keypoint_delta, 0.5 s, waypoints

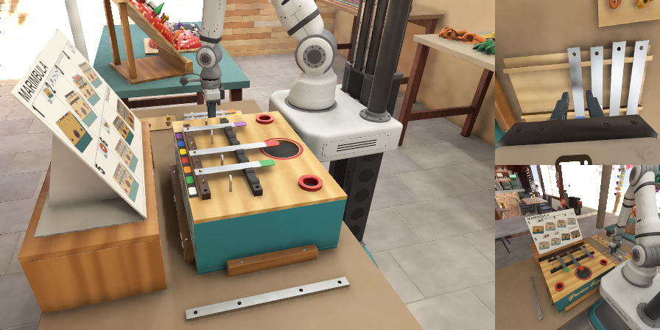R -118 559 1184, 0 100 0, -24 0 97, 32. Base. Camera 609, 1 53 85, 100 -1 0

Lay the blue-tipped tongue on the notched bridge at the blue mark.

R499528500 B500500500
